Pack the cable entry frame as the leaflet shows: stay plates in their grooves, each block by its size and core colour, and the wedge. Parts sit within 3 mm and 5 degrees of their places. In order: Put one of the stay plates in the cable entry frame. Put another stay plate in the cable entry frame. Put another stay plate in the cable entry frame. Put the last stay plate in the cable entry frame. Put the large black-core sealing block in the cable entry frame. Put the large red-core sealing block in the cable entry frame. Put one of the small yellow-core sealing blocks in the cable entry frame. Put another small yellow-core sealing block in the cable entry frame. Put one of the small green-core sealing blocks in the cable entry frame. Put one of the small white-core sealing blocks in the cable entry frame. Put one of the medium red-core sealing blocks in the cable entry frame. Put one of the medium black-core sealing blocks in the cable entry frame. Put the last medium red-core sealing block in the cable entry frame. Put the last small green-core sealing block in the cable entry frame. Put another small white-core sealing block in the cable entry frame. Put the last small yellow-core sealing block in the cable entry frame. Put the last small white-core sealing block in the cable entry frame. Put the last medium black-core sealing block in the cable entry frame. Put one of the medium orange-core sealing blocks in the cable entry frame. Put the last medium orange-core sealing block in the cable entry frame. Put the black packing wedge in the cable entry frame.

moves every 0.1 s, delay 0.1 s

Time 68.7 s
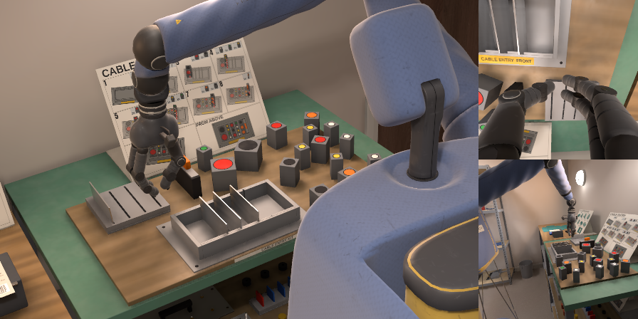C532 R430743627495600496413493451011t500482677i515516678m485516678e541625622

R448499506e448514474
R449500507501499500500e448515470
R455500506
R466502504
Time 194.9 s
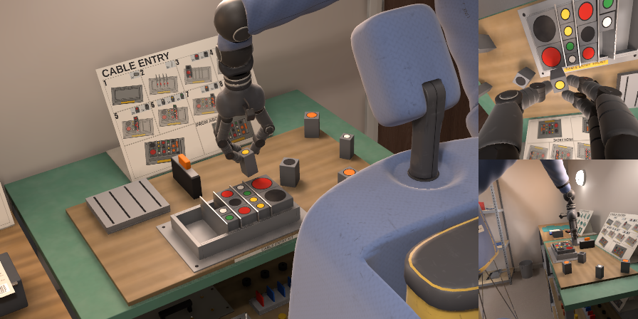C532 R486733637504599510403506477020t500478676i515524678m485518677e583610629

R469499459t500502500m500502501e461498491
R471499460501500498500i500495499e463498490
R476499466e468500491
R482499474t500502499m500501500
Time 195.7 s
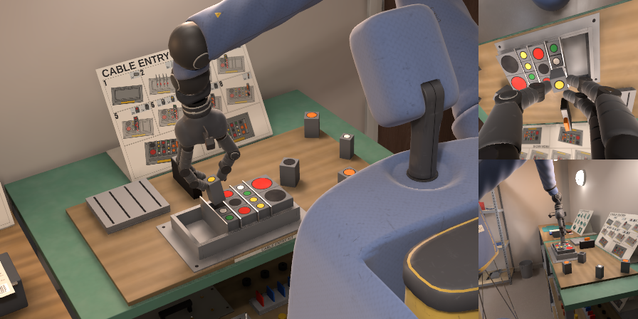C532 R470733615507599512403510477023t500477677i515523678m485521677e564608623

R499499499t500504499i500495499m500499500
R498501500501500501500t500505498i500494498m500498499
R498503500m500497499
R499504500501500501500m500498500
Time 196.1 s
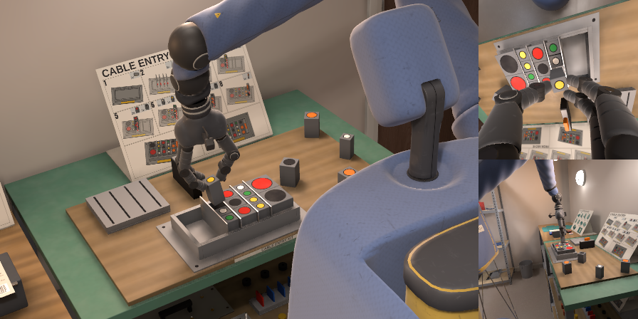C532 R469734616506599513403509477021t500478676i515523678m485520677e564609624

R499503499t500504499
R498502498i500493498
R497501497
R500502499498500504500i500494499
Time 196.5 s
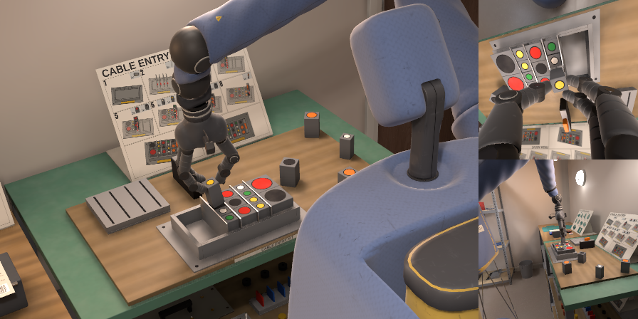C532 R469736616506599513403509477021t500478677i515523678m485519677e564610624

R504505501496500508500t500503499i500495499m500501500
R508510503495500510500
R508515503495500509500t500502499i500496498m500502500e534521521
R504516501496500506500t500502500i500496499
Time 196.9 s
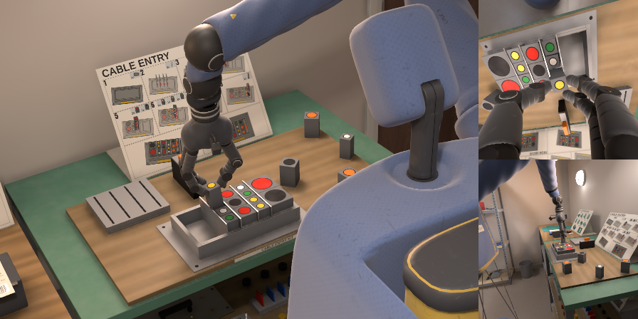C532 R471739617495600507403497477021t500478677i515523679m485520677e577617632

R500514498
R499510496500500500500t500504499i500495499m500499500
R501505496
R501503497t500503499
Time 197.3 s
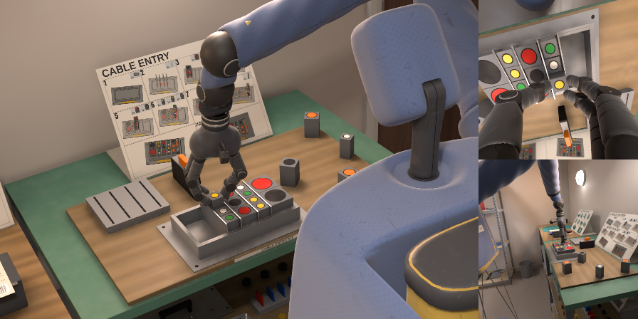C532 R471745616492600505403493477022t500477677i515523679m485520677e578621635

R501503499t500502499i500496498m500501500
Ri500497499
Rt500501499
Rt500503499i500495498
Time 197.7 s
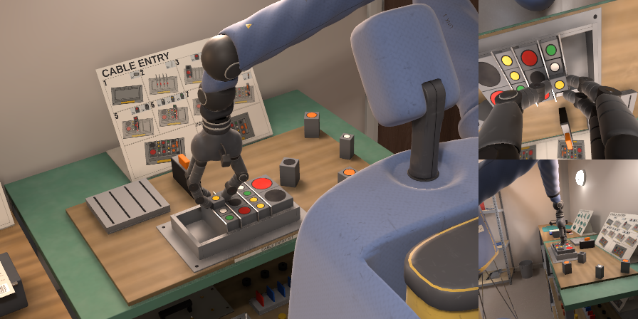C532 R472746616492600505403493478022t500477677i515524678m485521677e578621635

Rt500505499i500494498m500498500
Rt500506498i500493498m500497499
Rt500507498i500492498m500497499
Rt500503499i500496499m500499500
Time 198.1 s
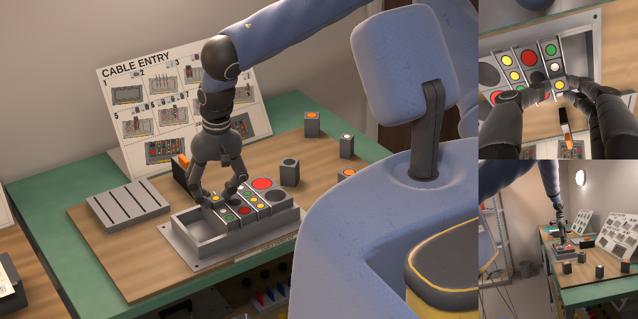C532 R472746616492600505403493477021t500478676i515523678m485519677e578621635

Rt500499500i500499500m500502501
Rt500498500i500501500m500504501
Rt500496500i500503499m500505500
Rt500496500i500504499m500505500
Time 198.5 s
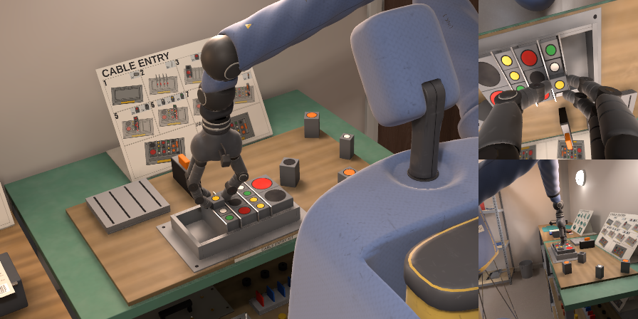C532 R472746616492600505403493477024t500476676i515525679m485521677e578621635

Rt500493500i500505500m500506500
Rt500493500i500503500
Rt500494500m500504500
Rt500496500
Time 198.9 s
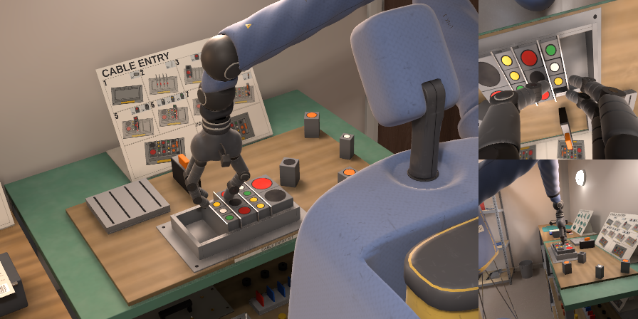C532 R472746616492600505403493477037t500469676i515529678m485527677e578621635

hold
Rm500501501
Rt500499501
Rt500500501
hold
Rt500501501
R503497502
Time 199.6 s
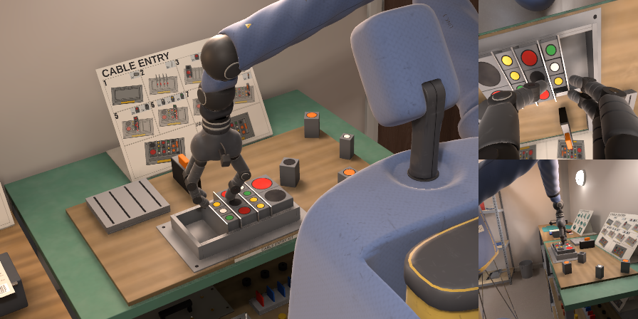C532 R472746616492600505403493477039t500468677i515529678m485529678e578621635

R509492507500498500500
R520491516500496500500t500500499e526496502
R532494526500493500500e538497504
R540497532500492500500t500500499e545501506
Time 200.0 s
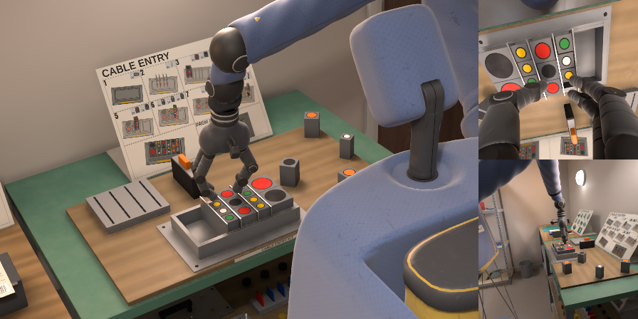C532 R483744626491600504405493470038t500469677i515529678m485529678e589619636

R542499534500492500500e546503505
R541499534500491499500e543504503
R540498534500491499500e541504502
R540498533501492499500e541503500
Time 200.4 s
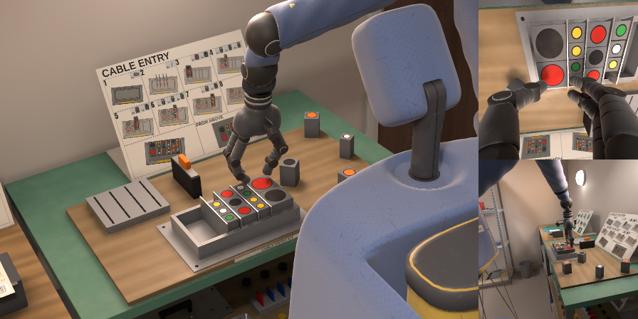C532 R498744640491600502409493459038t500469676i515529678m485529678e609620638

R541498533501492499500e539504499
R542499533500492499500e538505498
R541498534500492499500e536504497
R541499534501491499500e533505496
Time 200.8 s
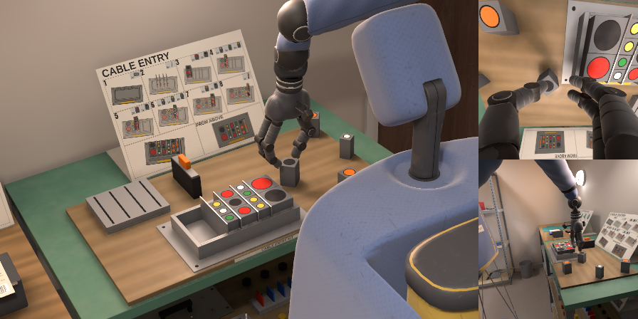C532 R519744657491600501416493447038t500469676i515529678m485529678e626622637

R541499534501491499500
R541498534500492499500e534519501
R541498534500492499500e532520501
R541500533500492499500e527513498
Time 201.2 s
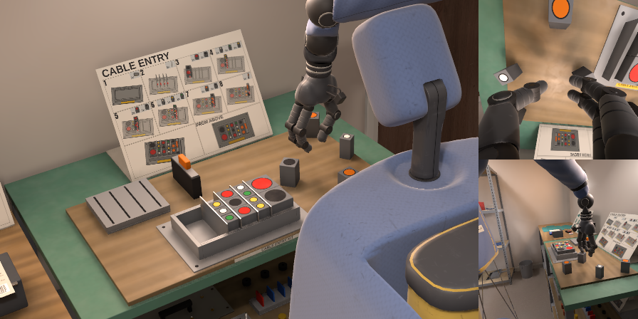C532 R537744673492600499423493436038t500469676i515529678m485529678e641627636

R539499532501492499500e522506496
R534499528501493499500e517504496
R527501521501494499500
R517502513501496499500
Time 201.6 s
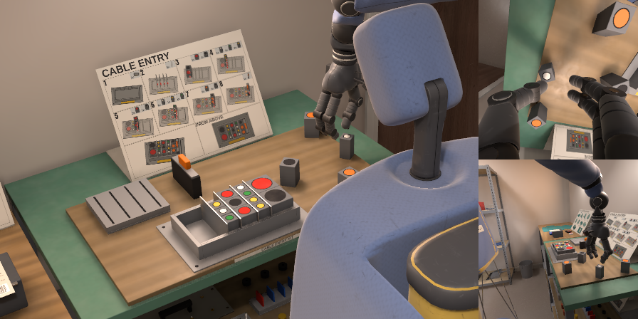C532 R551745685492600499430494428038t500469676i515529678m485529678e650629634

R507500506
hold
R499498498
hold
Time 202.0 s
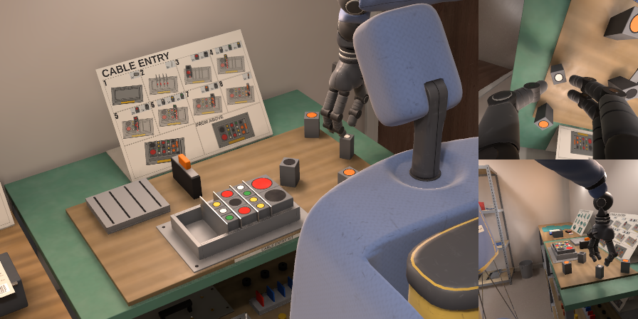C532 R552745686493600499431494428038t500469676i515529678m485529678e650629634

hold
R500508497
R501516496
R501516497
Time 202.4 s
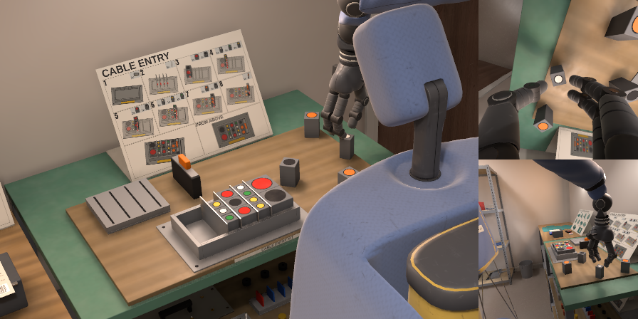C532 R552749685493600499431494428038t500469676i515529678m485529678e651632635

R500511498e501513505
Re501510504
hold
hold
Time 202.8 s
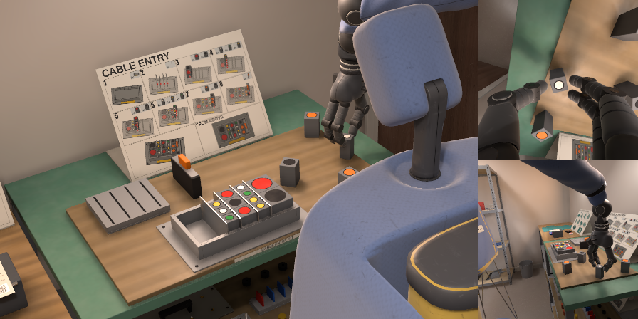C532 R552752685493600499431494428038t500469676i515529678m485529678e651634636

hold
R500499499t500504500i500496500m500495499
hold
Rt500504500i500496500m500495500
Rt500504500i500496500m500496500
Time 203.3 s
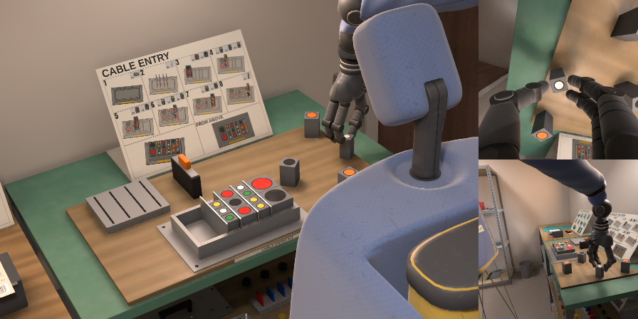C532 R552752685493600499431494428030t500472676i515526678m485525678e651634636

Rt500504500i500496500m500496500
Rt500501500i500500501m500500501
Rt500505499i500496499m500496499
Rt500512496i500491497m500491497
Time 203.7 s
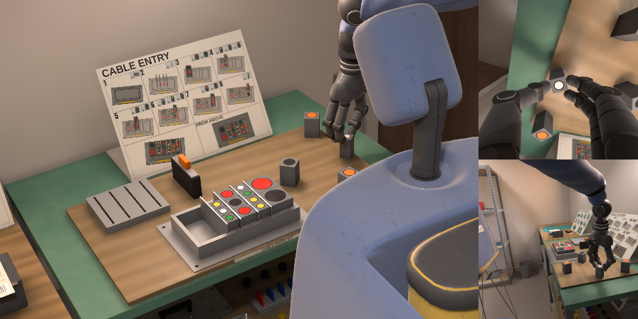C532 R552752685493600499431494428025t500475676i515523678m485522678e651634636

Rt500516494i500487495m500487495
R499496499t500512495i500488496m500492497
R499493498t500510497i500488497m500497500
R498484497t500507498i500491497m500501501
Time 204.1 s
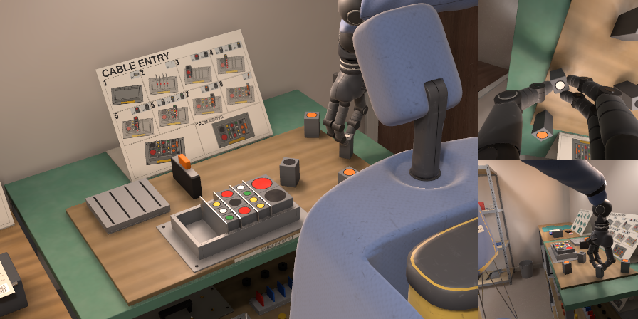C532 R552751685493600499431494428017t500479675i515524678m485515676e651634635

R496475496t500504499i500493498m500502501
R487466490500502500500t500503499m500503501
R477462483501505499500t500503499i500493498
R467469476501507498500t500503499e476481500
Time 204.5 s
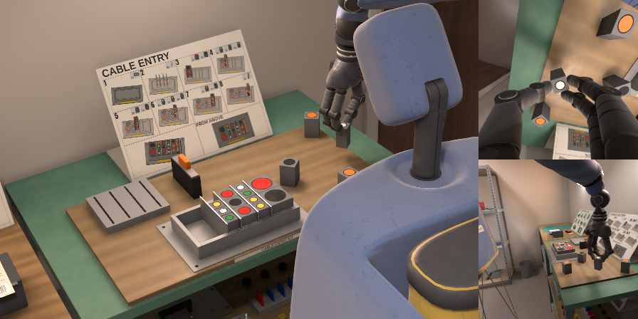C532 R545737680493600501427495432020t500478676i515524678m485517677e649628634

R460479471501508498500i500492498m500499500e469483502
R456489469502508498500m500499500e466489505
R456495468502508498500e464494507
R456498468501508498500i500494498e462495507
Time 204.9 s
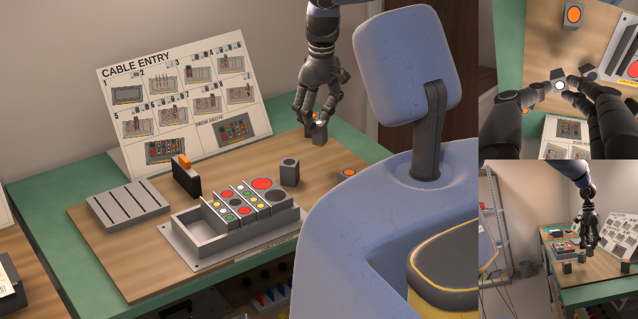C532 R529733668496600504420500440020t500478676i515523678m485517677e635622635

R455498467501508499500t500503499m500501500e460495506
R455498467502508499500e458495505
R455498467502508499500e456496504
R455499467501508499500i500493498e451489498
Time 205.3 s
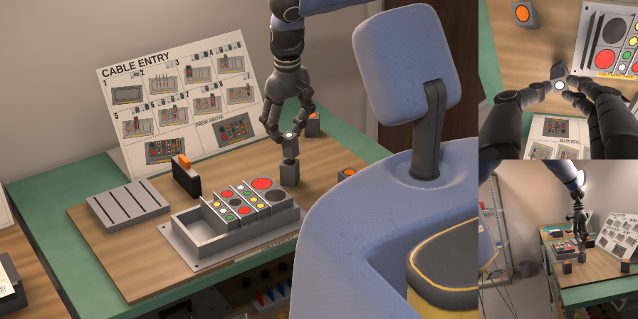C532 R508733653500600507412503452020t500478676i515523678m485518677e615618636

R456499467501508499500t500504499m500499500e448481491
R456498467502508499500e449486492
R456498467502508499500e450496495
R456498468501508499500e450500495
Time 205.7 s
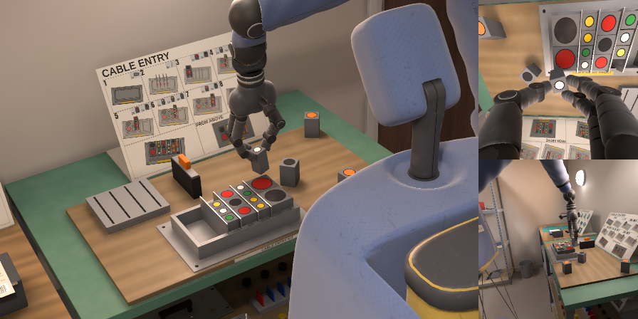C532 R489733638503599510407507463020t500477676i515523678m485517677e592612632

R456499468501508498500e448498491
R457499469501508499500t500504499i500495499e446487480
R459499470502508499500t500503499m500501500e450488478
R466497474502506499500e460497485
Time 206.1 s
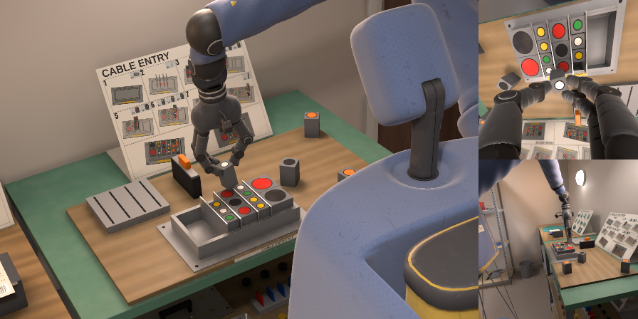C532 R471733625507599512404510475021t500477676i515523678m485518677e569607624

R475499480501505500500e471503492
R486499490
Rt500502499
Ri500494498
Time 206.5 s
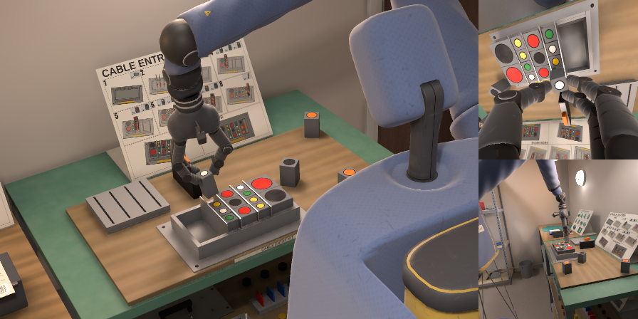C532 R466733622507599512403510478021t500477676i515523678m485518677e562607621

Rt500503499
R499499499t500504499m500499500
R499503500503501501500t500505499m500498500
R499507502505502502500i500494498
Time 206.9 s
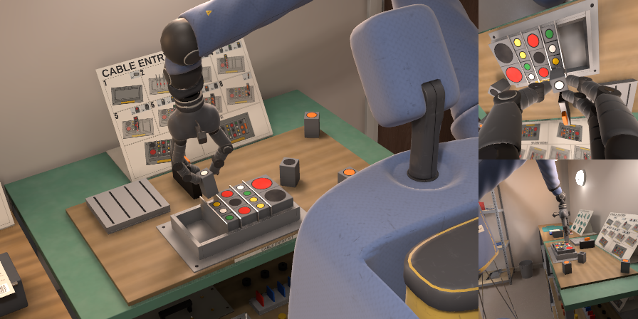C532 R466734622507599513403509479021t500477676i515523678m485518677e561607621

R500507501504501502500
R500504499t500504499i500495499
R498501498t500503499i500496499m500501500
R497500497500500501500t500502499m500502500
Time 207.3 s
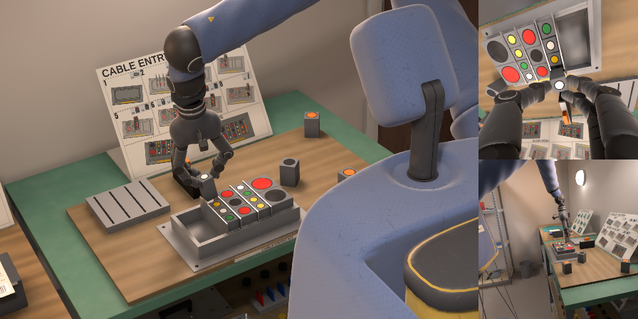C532 R465736623505598517402508480020t500477676i515523678m485517677e561608622

R500503498498500504500t500501500i500496499
R504505501495500507500i500497499
R508506501494500509500i500496499
R509506499495500510500
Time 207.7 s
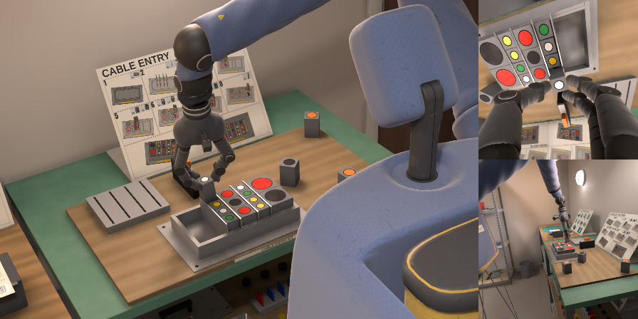C532 R467738623496599511402499480022t500476677i515523678m485519677e571613628

R506507497497500506500
R501509497e505508506
R498509498i500497499
R498509499500500500500
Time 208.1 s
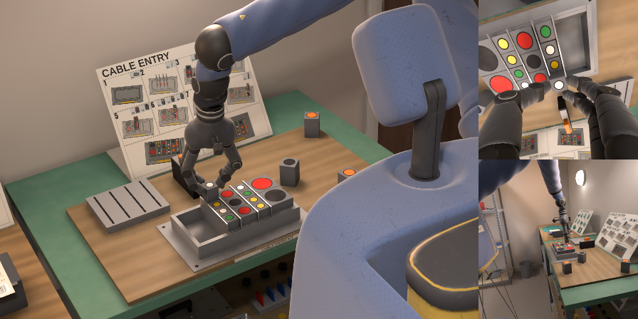C532 R468743623491599508402493480022t500476677i515523678m485519677e576617632

R499509500
R500510501
R500506500
hold
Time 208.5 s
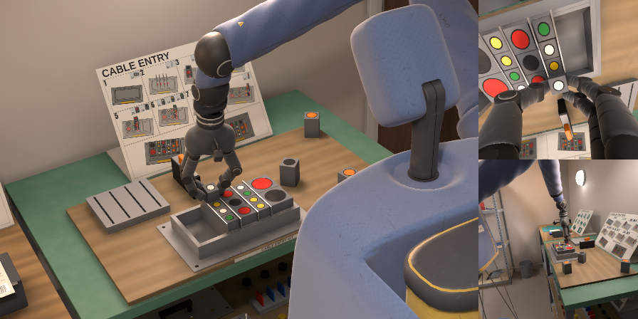C532 R468746623491599508402493480022t500476677i515523678m485519677e576619633

Rt500502499
hold
R499498498
R499489498t500504499i500496499m500499500
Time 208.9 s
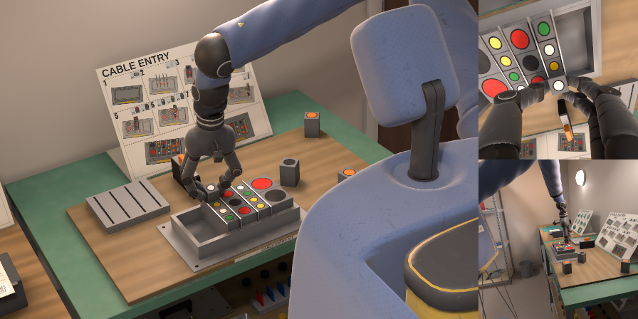C532 R468746623491599508402493480022t500476677i515523678m485519677e575619633

R500479499t500505499i500495499m500498500
R500474499e506487494
R500477498t500504499e504487494
R499485498t500502499i500495499
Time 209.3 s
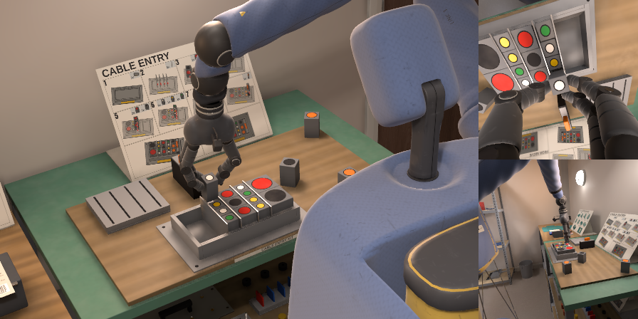C532 R468737623491599508402492480020t500477677i515523679m485517677e578614631

Rt500501499i500496498m500501500
Ri500496499
Rt500501500i500497499m500502500
R500498500t500503499i500496499m500501500
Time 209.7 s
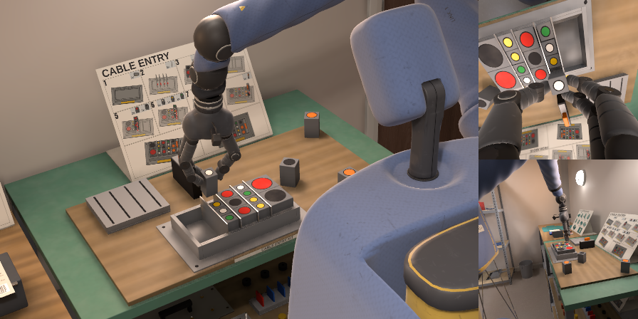C532 R468736623491599508402493480022t500476677i515523678m485518677e578613630

R503498507499500500500t500504499m500499500
R507499517498500499500i500495499
R511499529497500499500
R514499538497500499500
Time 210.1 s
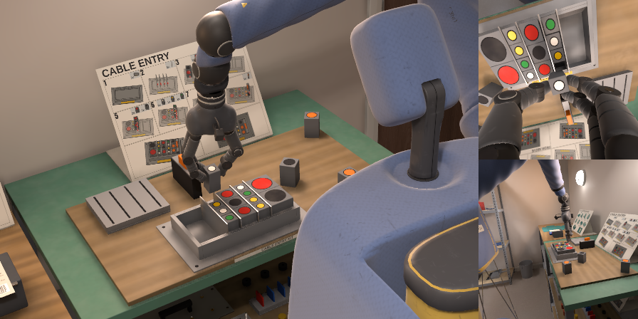C532 R471736631492600505402493480021t500477676i515523679m485517677e582615632

R516499543497500499500t500502499i500496499m500501500e514507506
R516501543496500498500e511506505
R515505542496500498500t500501500i500497499e507511507
R514514540497500498500t500502500e503516509
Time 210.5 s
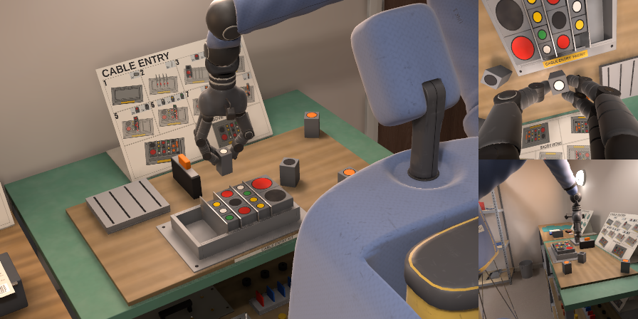C532 R477738650494600499402494481022t500476676i515523679m485518677e587618635

R511524532497500499500t500503499i500496498e499520510
R508531522497500499500i500496499e496523511
R505529512498500499500e494521509
R501521504499500499500
